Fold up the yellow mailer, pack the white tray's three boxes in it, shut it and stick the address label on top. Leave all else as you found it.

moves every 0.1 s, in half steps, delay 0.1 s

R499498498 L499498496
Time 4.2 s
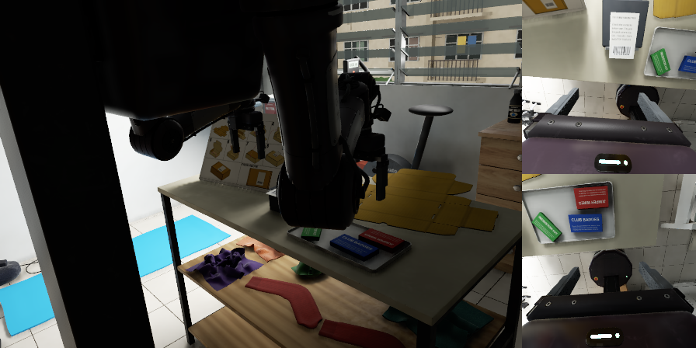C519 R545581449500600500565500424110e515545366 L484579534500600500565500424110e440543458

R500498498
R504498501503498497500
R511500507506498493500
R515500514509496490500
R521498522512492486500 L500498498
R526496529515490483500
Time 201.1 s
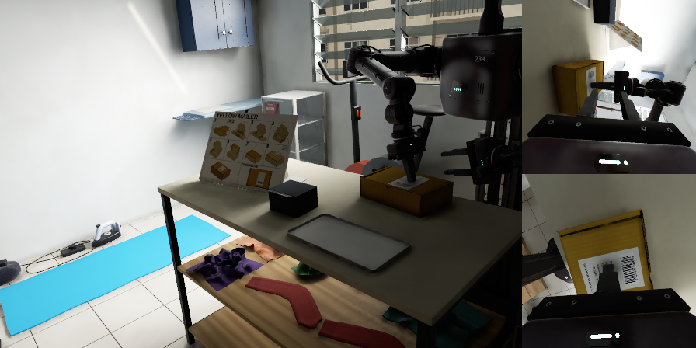C519 R610614544517597485411508456000e590524626 L619589510447526581486403522040e729564481

R501492502e503488495
R492488498e504488493
R480490489
R479500486
R489510493
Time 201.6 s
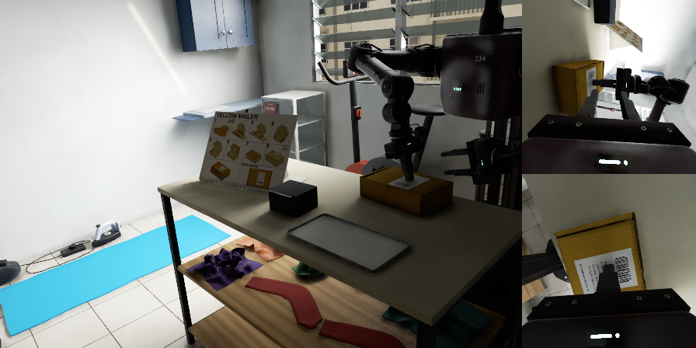C519 R607613542517597485411508456000e590522625 L619589510447526581486403522040e729564481

R498514501
R501512504
R501504504
R501492504
R492488498
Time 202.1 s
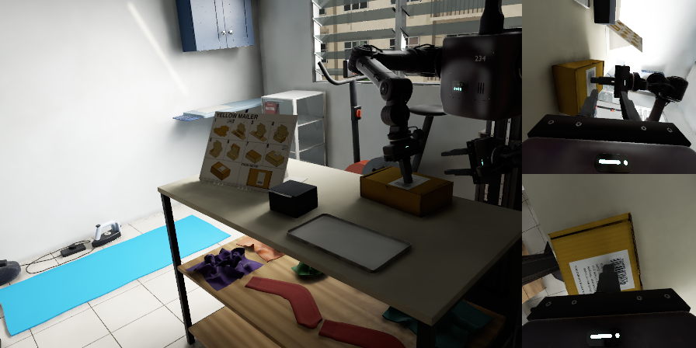C519 R607614542517597485411508456000e590523623 L619589510447526581486403522040e729564481

R478490488
R478500488
R489510495
R498514500
R501510502
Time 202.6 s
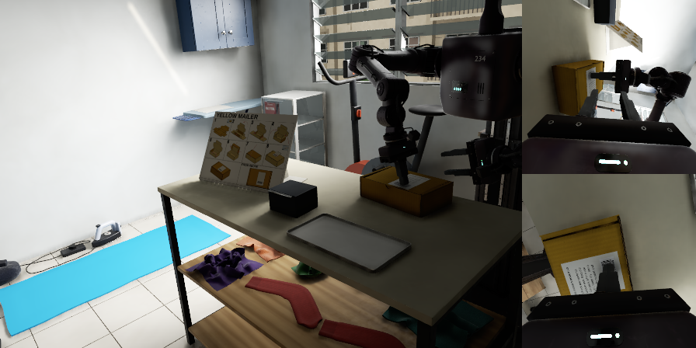C519 R603615539517597485411509456000e591523621 L619589510447526581486403522040e729564481

R501510502
hold
hold
R500466508
R497424520500500500514e500454523
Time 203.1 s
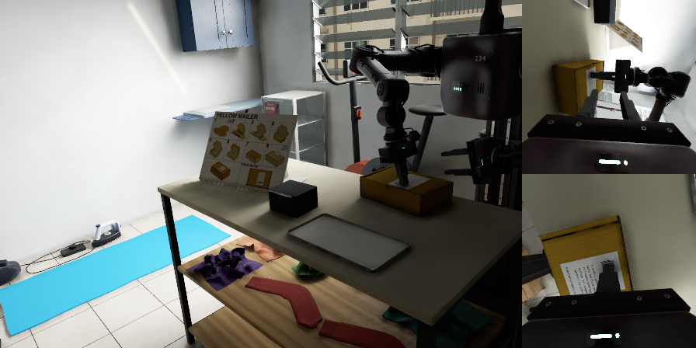C519 R603614540517598485411508456000e591524621 L619589510447526581486403522040e729564481

R490414549
R486432579500500500527
R480446596
R477454597500500498525
R480456596
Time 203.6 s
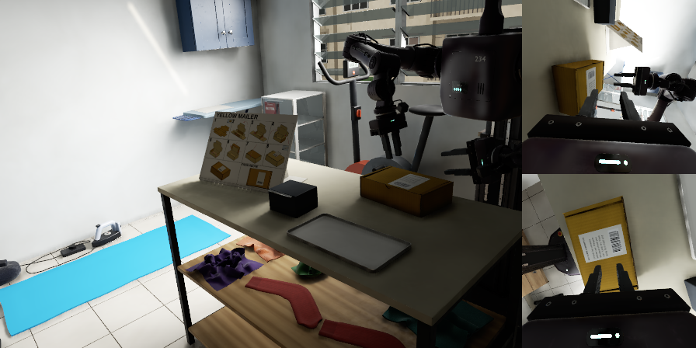C519 R598594560517597485410508456040e589513644 L619589510447526580486403522040e729564481

R482460588e510472583
R490474555e511474548
hold
R501500502
hold
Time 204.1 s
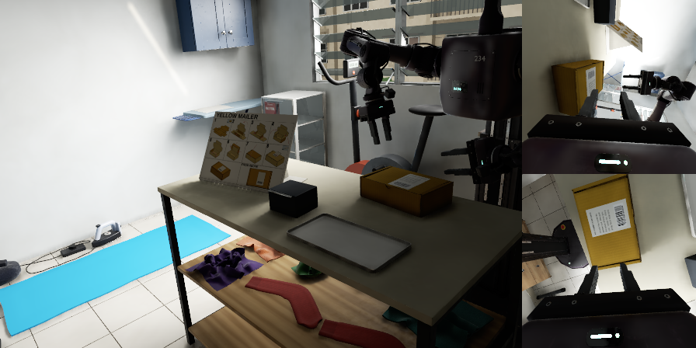C519 R595588572517597485411509456040e591509656 L619589510447526581486403522040e729564481

hold
hold
R500500506
hold
hold
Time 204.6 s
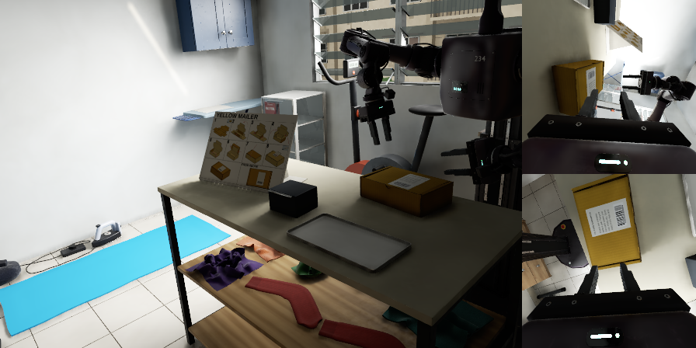C519 R595589572517597485411509456040e590509656 L619589510447526581486403522040e729564481

hold
R501498502
hold
hold
hold
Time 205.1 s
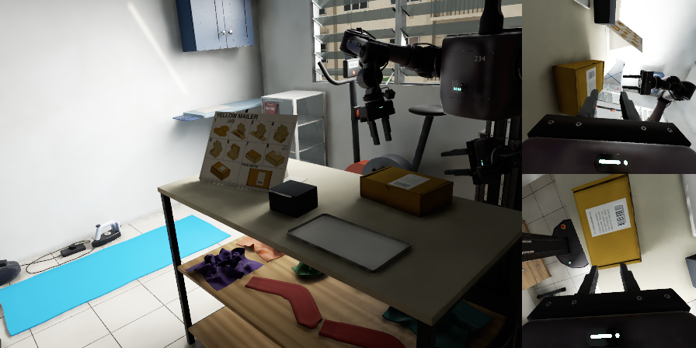C519 R595589572517597485411509456040e590509656 L619589510447526581486403522040e729564481

hold
hold
hold
hold
hold
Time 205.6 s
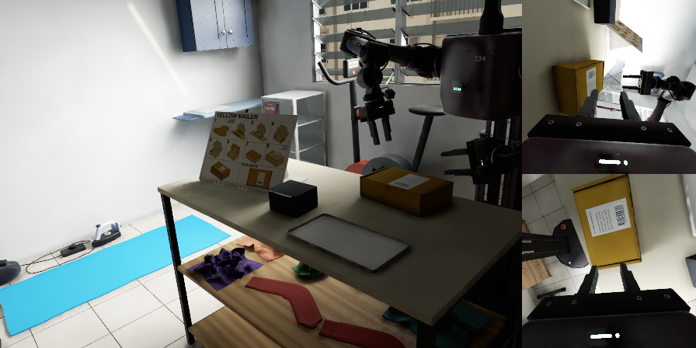C519 R595589572517597485411509456040e590509656 L619589510447526581486403522040e729564481

done
